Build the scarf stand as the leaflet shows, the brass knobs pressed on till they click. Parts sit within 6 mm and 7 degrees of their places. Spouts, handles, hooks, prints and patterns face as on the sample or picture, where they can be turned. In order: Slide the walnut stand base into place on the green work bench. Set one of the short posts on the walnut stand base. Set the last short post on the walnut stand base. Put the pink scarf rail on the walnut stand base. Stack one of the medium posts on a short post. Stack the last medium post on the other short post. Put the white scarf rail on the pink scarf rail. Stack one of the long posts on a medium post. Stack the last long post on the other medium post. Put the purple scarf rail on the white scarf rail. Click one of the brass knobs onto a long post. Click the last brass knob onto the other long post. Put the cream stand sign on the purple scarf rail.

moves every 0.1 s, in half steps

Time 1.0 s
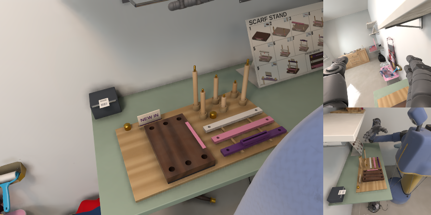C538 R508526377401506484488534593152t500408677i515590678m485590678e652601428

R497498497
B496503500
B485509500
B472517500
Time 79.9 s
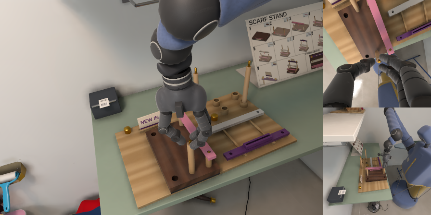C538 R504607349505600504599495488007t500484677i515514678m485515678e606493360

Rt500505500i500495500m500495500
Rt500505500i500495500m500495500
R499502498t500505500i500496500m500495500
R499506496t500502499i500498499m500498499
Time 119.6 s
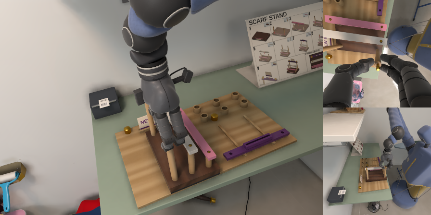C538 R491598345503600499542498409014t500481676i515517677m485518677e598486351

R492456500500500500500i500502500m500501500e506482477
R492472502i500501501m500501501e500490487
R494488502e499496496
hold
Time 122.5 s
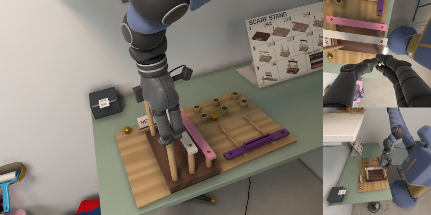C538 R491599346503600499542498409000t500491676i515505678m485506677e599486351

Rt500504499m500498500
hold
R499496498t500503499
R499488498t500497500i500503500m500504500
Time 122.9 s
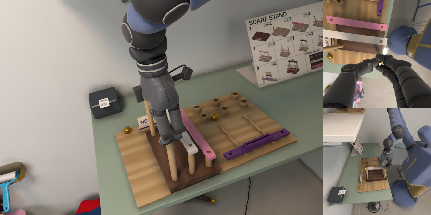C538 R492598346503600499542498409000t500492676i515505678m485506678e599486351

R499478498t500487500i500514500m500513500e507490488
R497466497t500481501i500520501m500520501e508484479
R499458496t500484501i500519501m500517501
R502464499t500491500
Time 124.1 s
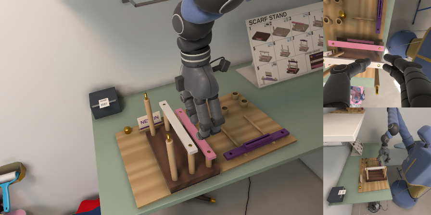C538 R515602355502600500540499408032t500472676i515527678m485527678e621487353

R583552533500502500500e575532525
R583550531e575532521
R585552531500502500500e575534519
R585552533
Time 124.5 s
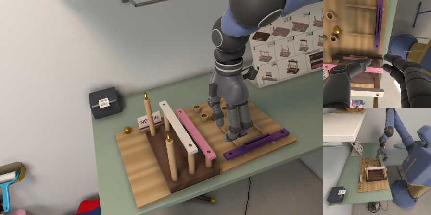C538 R534614363501600499539499408032t500472676i515527678m485527678e638494358

R585552533502502499500
R583552531502502499500e574540511
R581550532e573540507
R573546528500502500500e567538507
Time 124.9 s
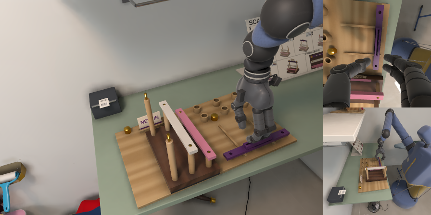C538 R552626371500600499537499407032t500472676i515527678m485527678e655503360

R564542525e558534505
R547534517
R530526510
R512520505
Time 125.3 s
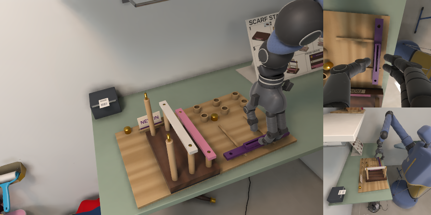C538 R562633375500600499537499407032t500472676i515527678m485527678e664510361

R502516499
R499508498
hold
R499498496
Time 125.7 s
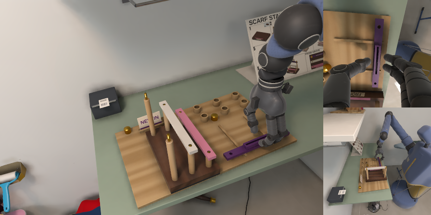C538 R562635375500600499537499407032t500472676i515527678m485527678e664511362

hold
hold
R498504499502500499500
R499514498
R499526498
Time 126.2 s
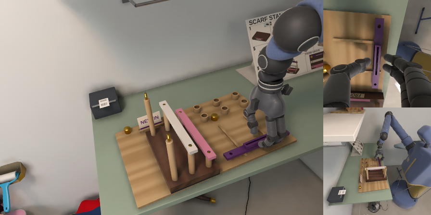C538 R562637375500600500537500407032t500472676i515527678m485527678e664511363

R499534498502500499500
R499528498e494514514
R498518499e498508507
hold
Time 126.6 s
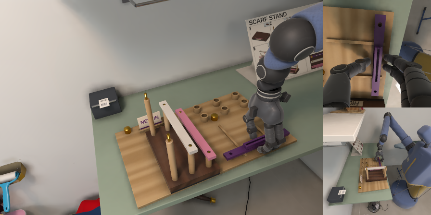C538 R562643375501600501537500407032t500472676i515527678m485527678e662514366

hold
R499498498
hold
Rt500504500i500495500m500495500
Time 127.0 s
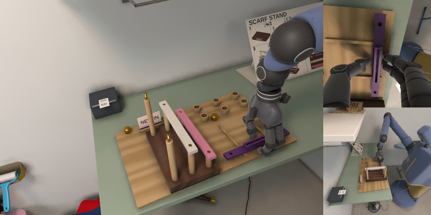C538 R562644375501600501537500407032t500472676i515527678m485527678e662514366

Rt500505500i500494500m500494500
Rm500494500
Rt500505501i500494500m500494500
Rt500504501i500494500m500494500
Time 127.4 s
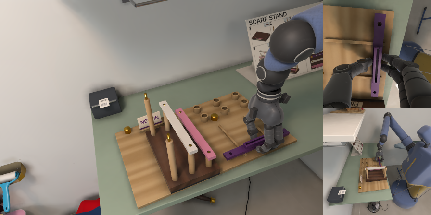C538 R562644375501600501537500407021t500477677i515521679m485520679e662514366

Rt500501500i500499500m500498500
Rt500506497i500496498m500495498
Rt500512495i500491496m500491496
R499496498t500516493i500488495m500488495
R499488498t500515494
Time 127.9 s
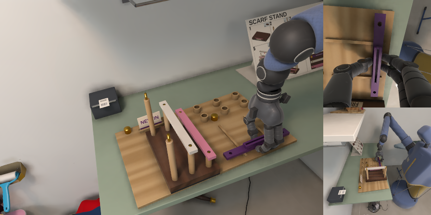C538 R562644375501600501537500407019t500478676i515519678m485519678e662514366

R497478497500498500500t500515494i500488496m500488496
R495468497500496500500
R491460498498494501500
R479456500499486502500
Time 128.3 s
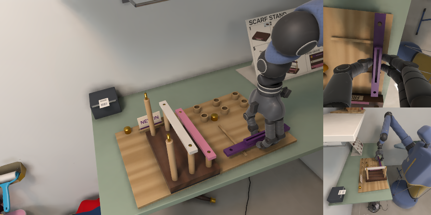C538 R561637375500600500540500408018t500478676i515519678m485519678e663512364

R470454499497476505500e498482486
R462452499497468505500
R458450500497466505500
R454452499497464503500
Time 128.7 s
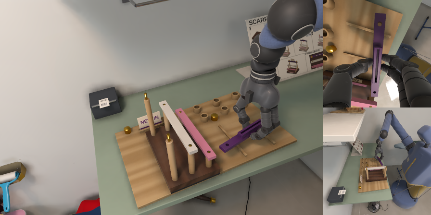C538 R554627375497600498559500419018t500478676i515519678m485519678e660507361

R449454499497464503500
R444454496497464503500e463476495
R440454495499464502500e456472492
R438456494501464502500e450472494
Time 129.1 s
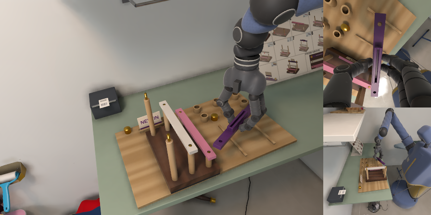C538 R542618375497600495579500439018t500478676i515519678m485519678e651501360

R437460492502462501500e446474493
R435460493502462501500e441474493
R433460493502464501500e438472489
R433458493502464499500
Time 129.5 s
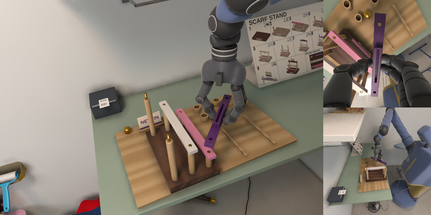C538 R528609374498600496593500463018t500478676i515519678m485519678e637494357

R433460493502464499500
R433462491502464499500
R433460493502464501500
R431458492504464501500e437472473
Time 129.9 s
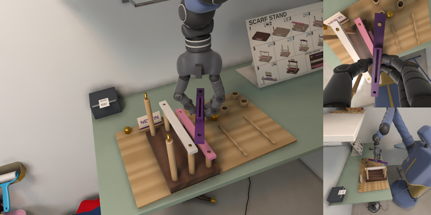C538 R513601372500600497600500491018t500478676i515519678m485519678e622488353

R431460492504464501500e434472468
R430462490502464499500e434476470
R433464491502464499500e437480471
R441468493502468501500e446484474
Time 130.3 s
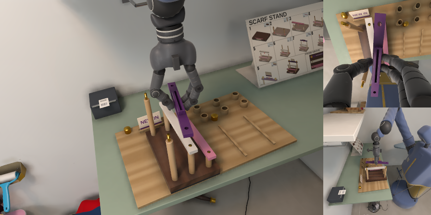C538 R498593371501600499598499519018t500478676i515519678m485519678e606482346

R450474494502474501500
R459480496502478501500
R467490495502484499500
R482500495500492500500
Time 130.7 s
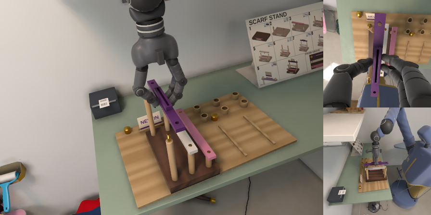C538 R489589370501600501594498535018t500478676i515519678m485519678e597479341

R493508498
R500506500
hold
hold
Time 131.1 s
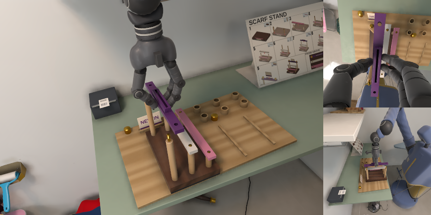C538 R489590370501600500593499536018t500478676i515519678m485519678e597480342

hold
R489498493499500498500
R481500491
R476502489499500496500
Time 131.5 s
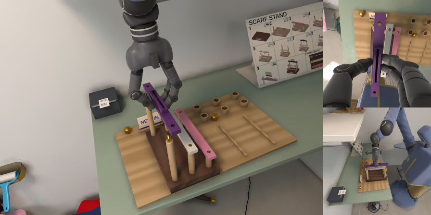C538 R486590369502600500593498536018t500478676i515519678m485519678e595480342

R476502489496500495500
R483506493
R493510498
R499510498
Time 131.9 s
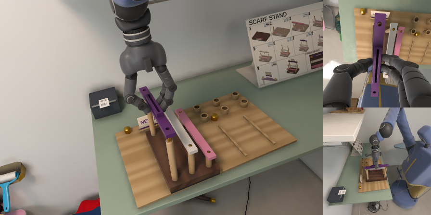C538 R483592369504600498593497536018t500478676i515519678m485519678e590481342

R498508499
R498506501
R498506501502500501500
R498508499504500501500
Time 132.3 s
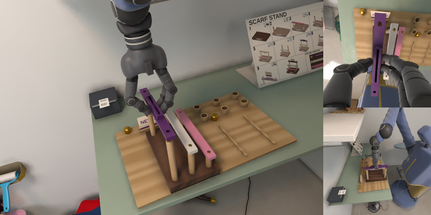C538 R483594369503600499593497536018t500478676i515519678m485519678e590482344

R499512496504500501500
R498516494
R499516496
R499516496502500501500
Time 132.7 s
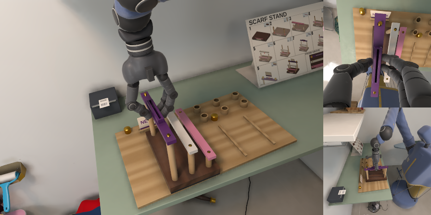C538 R483598369503600501593497536018t500478676i515519678m485519678e590483345

R499512496
R499506496
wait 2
Rt500511496i500491497m500490496
Rt500504499i500497499m500497499
R499502498t500499500i500501500m500501500
Rt500498500i500502500m500502500
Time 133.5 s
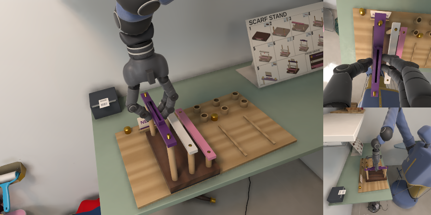C538 R483599369502600502593497536020t500477676i515520678m485520678e590483346

Rt500497500i500503500m500503500
Rt500496500i500504500m500504500
Rt500495500i500505500m500506500
Rt500498500m500504500
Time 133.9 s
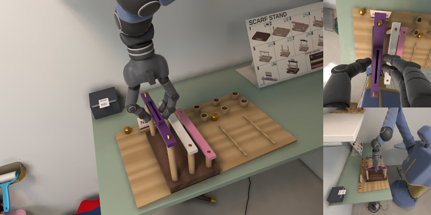C538 R483600369502600501593497536029t500473676i515525678m485524678e590483346

hold
hold
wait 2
R499496496
R497490497
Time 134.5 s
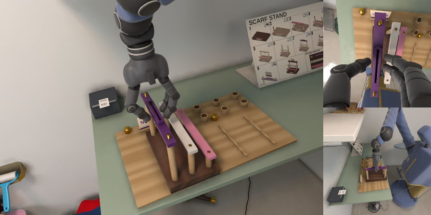C538 R483599369502600501593497536032t500472676i515527678m485527678e590483346

R497480497
R499466498
R499454498
R498456499
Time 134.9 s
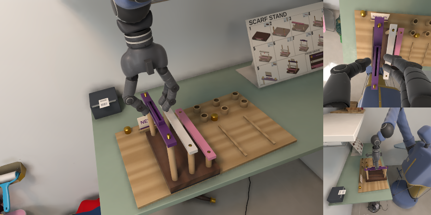C538 R483591369502600502593497536032t500472676i515527678m485527678e591481343

R494466500
R484480501499496498500
R468486505501490496500
R450492513501484496500e432496470
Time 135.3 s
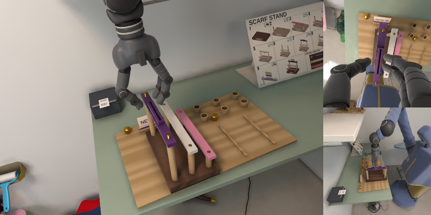C538 R479587370504600502591496541032t500472676i515527678m485527678e586479338

R434498518501478496500e418502471
R431508521501474496500
R433520527501474498500
R440532531502472499500
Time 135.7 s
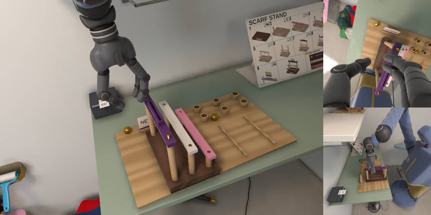C538 R464591376507600502581493558032t500472676i515527678m485527678e568481333

R447542533502470501500
R453552537503468503500
R456562542504466505500
R465570548502466508500
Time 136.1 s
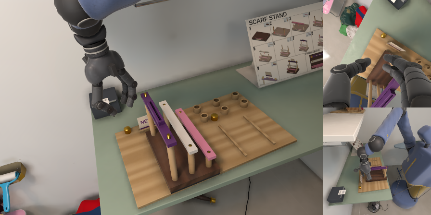C538 R454603385505600505565493576032t500472676i515527678m485527678e556487335

R473572550501466510500
R480574550501468510500
R484578551501468510500e502552568
R487576548502468512500e511558578
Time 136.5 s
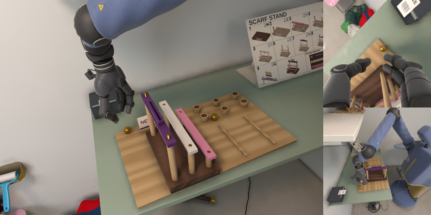C538 R449620396497600505544497590032t500472676i515527678m485527678e553497346

R493572546501472510500e512552567
R498558534500480508500e506540546
R498544520500486506500
R500528506
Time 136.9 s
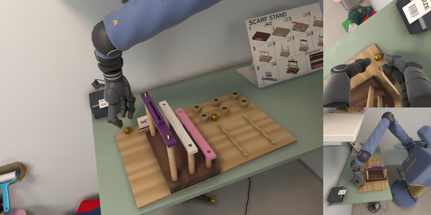C538 R447632403492600503531499595032t500472676i515527678m485527678e554505356

R501518502
R500508500
hold
R501498498
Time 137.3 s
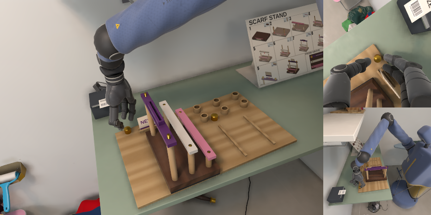C538 R448634404491600504531499595032t500472676i515527678m485527678e554507358

hold
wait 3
R500496500
hold
hold
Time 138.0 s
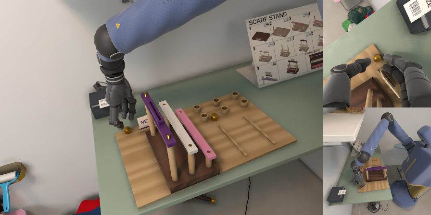C538 R448634404491600504531499595032t500472676i515527678m485527678e555507358

hold
R501506498
R501516498e503524524
R501528498498500501500e505536538
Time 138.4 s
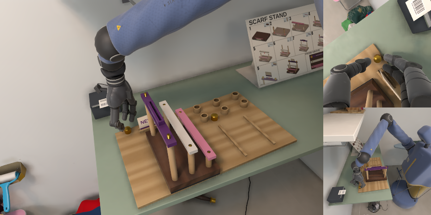C538 R448636404491600504531499595032t500472676i515527678m485527678e555508360

R502536499e500536534
R499532498
R499520496
R499506496
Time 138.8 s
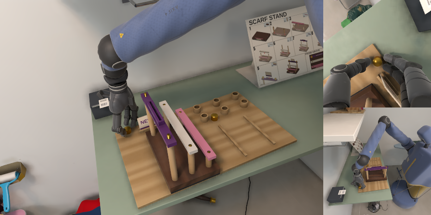C538 R448643404491600503531500595032t500472676i515527678m485527678e555513364

hold
hold
Rt500504500i500496500m500495500
Ri500495500m500494500
Rt500504500i500495500m500494500
